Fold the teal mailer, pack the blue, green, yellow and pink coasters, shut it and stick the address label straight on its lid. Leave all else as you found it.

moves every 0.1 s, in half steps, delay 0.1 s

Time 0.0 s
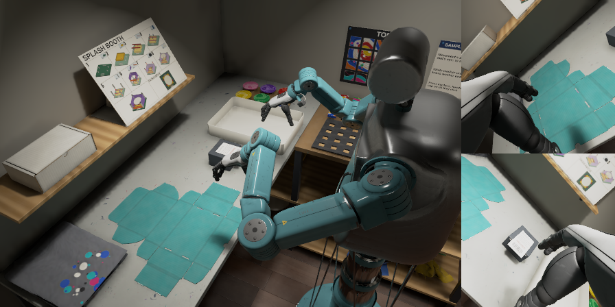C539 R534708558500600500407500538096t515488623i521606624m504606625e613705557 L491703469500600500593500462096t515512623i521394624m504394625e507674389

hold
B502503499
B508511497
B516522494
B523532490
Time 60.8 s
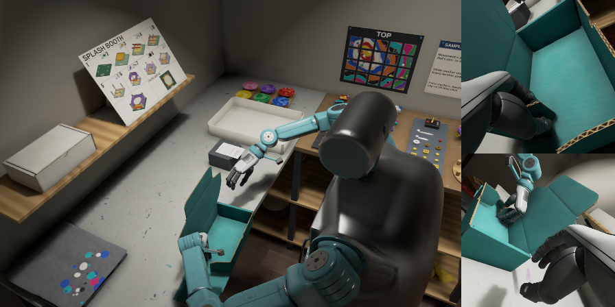C539 R492749512465592482428462443037t515521624i521573625m504573625e591692536 L462774445507600496508495400000t517463625i521450625m504449624e478712356

R420504540480508510500
R420504508
R440504473
R469504455
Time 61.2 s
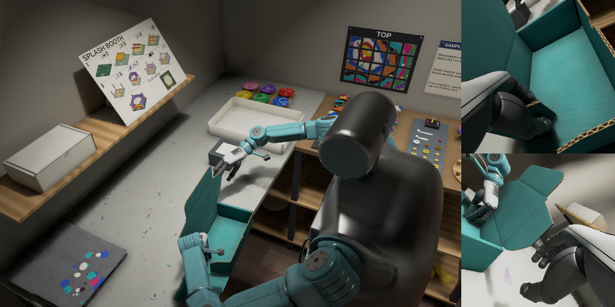C539 R477749518459587472428450452037t515521624i521573625m504573625e580701531 L462774445507600496508495400000t517463625i521450625m504449624e478712356

R502502459e514492507
R526502468
R539502470
R540504465
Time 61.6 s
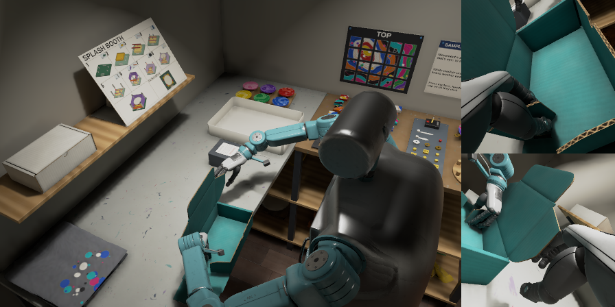C539 R479749510459587473428451452037t515521624i521572625m504573625e581700531 L462774445507600496508495400000t517463625i521450625m504449624e478712356

R533502459 L501534496
R524502455500502500500
R510502449500504500500
R499504445500508498500i501501500
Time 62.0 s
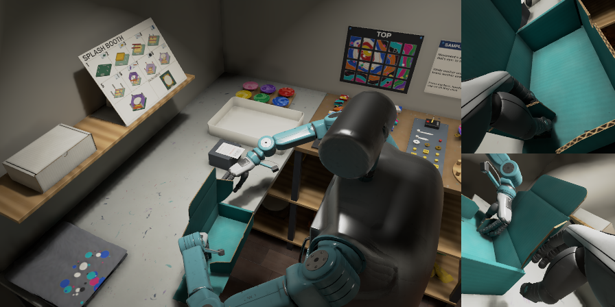C539 R486749500458587473427451454037t515521624i520572625m504573625e589698534 L462774445506600496508495400000t517463625i521450625m504449624e478712356

R484502442500512498500e473468509
R473502444500518500500e449446512
R464502450500520500500e424428507
R458500464500520500500e412422497
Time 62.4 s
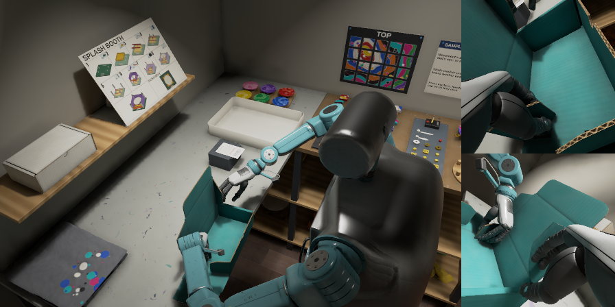C539 R482749488455587478422450463036t515521624i521573625m504570625e580689536 L462774445507600496508495400000t517463625i521450625m504449624e478712356

R456502482502522500500m501504501
R462502493502518500500
R473502499502510500500m500504501
R488502490503502495500m500504501
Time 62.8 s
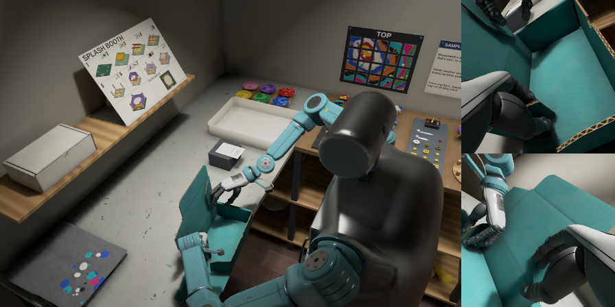C539 R476749486453587483418450472036t515521624i521573625m505571625e569681534 L461774445507600496508496400000t517463625i521450625m504449624e478712356

R504502458508490480500
R515512432515480462500m500504501
R519542431523474451500
R514568448525470450500m499500500e382424399
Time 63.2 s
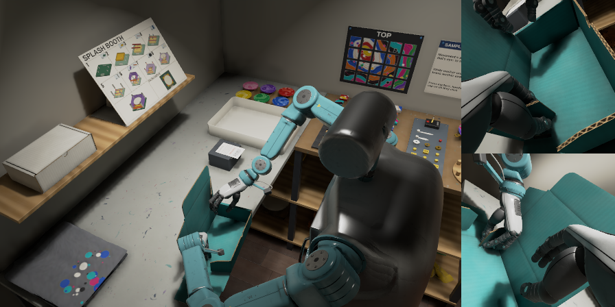C539 R478751476470595487414468462038t515521624i521573625m504575626e558669529 L461774445507600497508496400000t517463625i521450625m504449624e478712356

R504580469522474459500m500498499e404476405
R495582485518482470500m500497499e435518429
R490578490510490480500
R485566497506496489500
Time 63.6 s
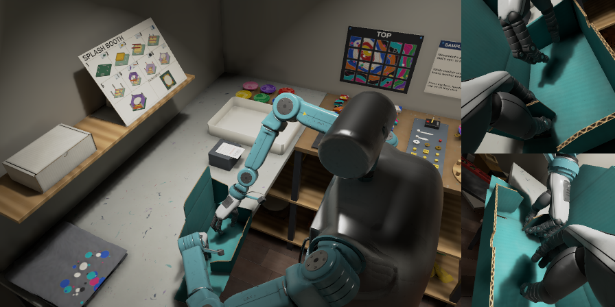C539 R480767470498600498416498445037t515521624i521573625m504573625e538663512 L461774445507600497508496400000t517463625i521450625m504449624e478712356

R490548500
R496532501
R502530502
R502536502
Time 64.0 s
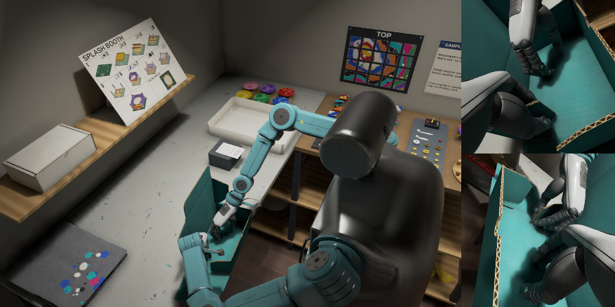C539 R479774469501600500417501445036t515520624i522571625m504571625e535670507 L461774445507600497508496400000t517463625i521450625m504449624e478712356

Ri499503501m500502501
Rt501501500 L503534493498500498500
Rt501504500i499501501m500501501
Rt501508499i499498500m500499500
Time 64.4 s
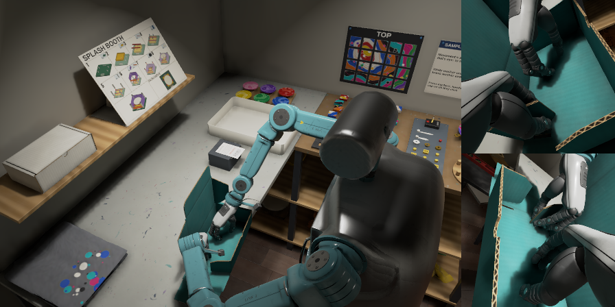C539 R478774469501600500417501444037t515518624i521569624m504570624e534670507 L462774445507600497509497400000t517462625i521449625m504448624e478712356

Lt500487495i499507497
L503524493t500494498i500503499m500500499
L501510494t500501500i500499500m500499500
L501504494m500499500
R505536505502502500500 L502500498t501502500i500499500m500499500
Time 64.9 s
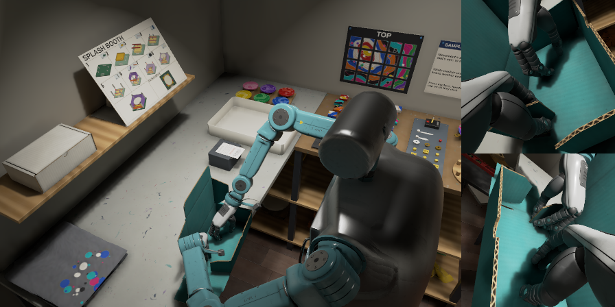C539 R478774469502600500417501444037t514518624i521569624m504570624e534670507 L462774445507600496509496400001t516464625i521448625m504447624e478712355

L500490500t501502500i500498500m500498500
L496476503t501504500i500496500m500496500
R507536507500500500500 L496460499502498502500t499508500i500488500m500490501
L498444492507496505500t499512500i500484500m500486501
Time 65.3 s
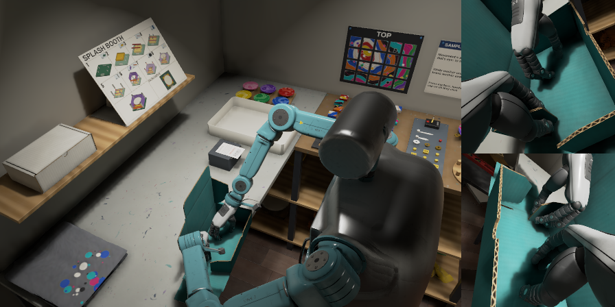C539 R478774469502600500417501445037t514518624i521568624m504569624e534669506 L462770444507600496509496400008t517467625i521445625m504444624e478711354

L499430486510494510500t499513499i500483500m500485500
L501420484513492512500t499509499m500489500
L513434473516478511500t499504500i500494500
L529464460522458508500
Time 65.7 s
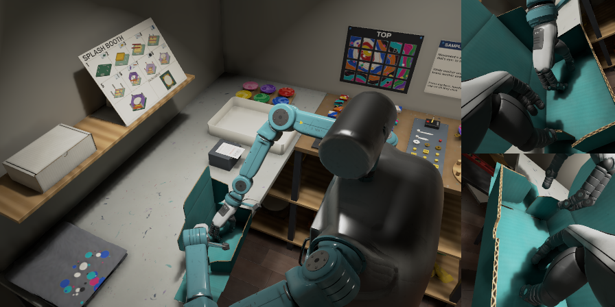C539 R478774469501600500417501445037t514518624i521569624m504569624e534669506 L463754441499600505515505401038t516480624i521427625m504428625e476707346

L540492455524450507500
L538510458524452507500
L525538473517466505500
L508566490
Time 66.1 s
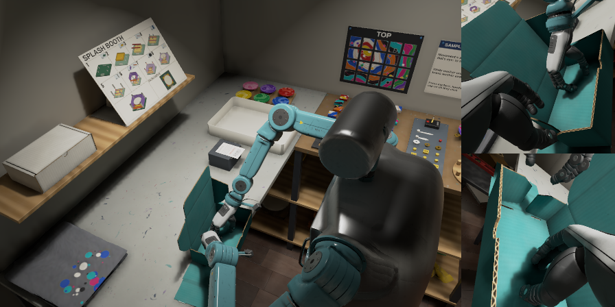C539 R478774469501600500417501445037t514518624i521569624m504570624e534669506 L471754432489597521546524415040t515481625i521426625m504426625e489715328

L495560513498496498500
L491534535491498496500
L493510546488500492500
L499506545486500493500m500497501e475504560
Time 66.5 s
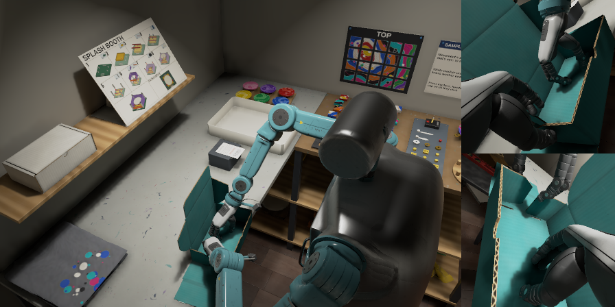C539 R478774469501600500417501445037t514518624i521569624m504570624e534669506 L471761436490598518549521415038t515481625i521426625m504429624e490719332

L507510544484500493500m500495502
L517512544484500491500m500494502
L526508538488500492500t500499499m500497501
L532504528495500495500t501499499m500500501
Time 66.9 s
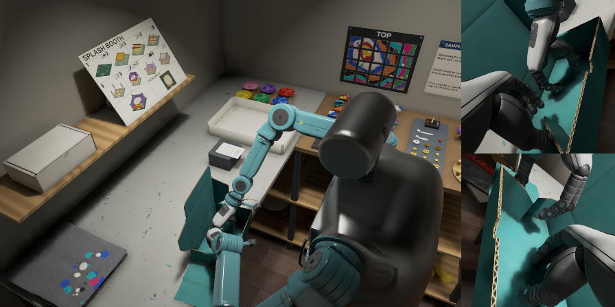C539 R478774469501600500417501445037t514518624i521569624m504570624e534669506 L474762444495600508549509413041t514481625i521426625m504425625e487721345

L530504516m500501500
L524504509
L515504505
L509504504
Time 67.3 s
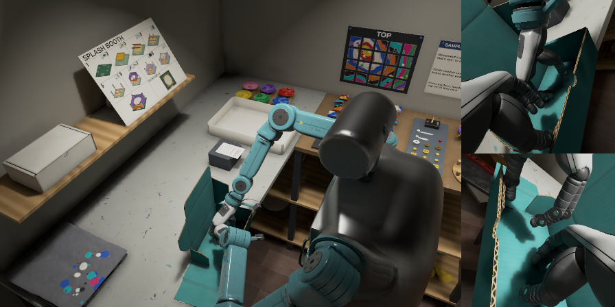C539 R478774469501600500417501445037t514518624i521569624m504570624e534669506 L480763446496600507549508413039t513479624i521426625m504425625e488723349

L505504503t503501501
L503504504t504502501
Lt506502501
Lt506502501
Lt507502501
L500496502t507507501i500496500m500497500
L500468500t508514500i500491500m500491500
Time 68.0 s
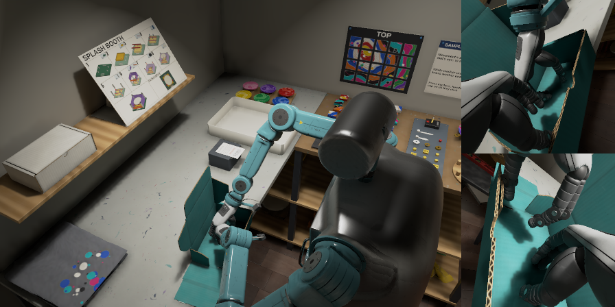C539 R478774469501600500417501445037t514518624i521569624m504569624e534669506 L481762446496600507549508413039t512479624i521426625m504426625e488723350

L492444491500498502500t507521499i500487500m500487500
L471440469507494505500t506521499
L458454445514486509500t504517498
L456472423522468518500t497501500
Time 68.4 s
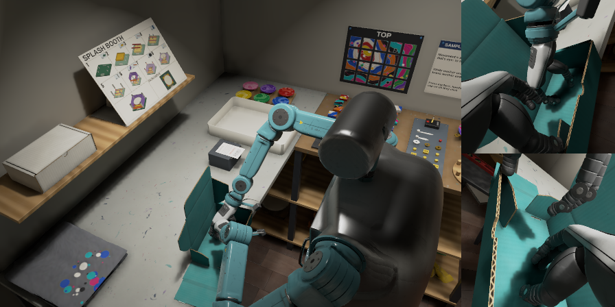C539 R478774469501600500417501445037t514518624i521569624m504570624e534669506 L479753444495599509550510414068t520497624i521414625m504414625e486721347

L465488409528450527500t494494501e557510399
L473500395531438533500t495492501e580520402
L478516392529432535500e596530422
L490550400520426531500t499498500e608548460
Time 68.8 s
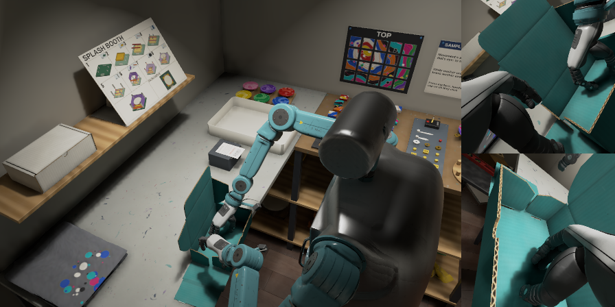C539 R478774469501600500417501445037t514518624i521569624m504570624e534669506 L471749425473594522570535438070t516497624i521412625m504412625e496722327

L504580416511426526500e608558499
L509592435506436519500e592554520
L509590453503450516500e569542529
L500582478502472510500
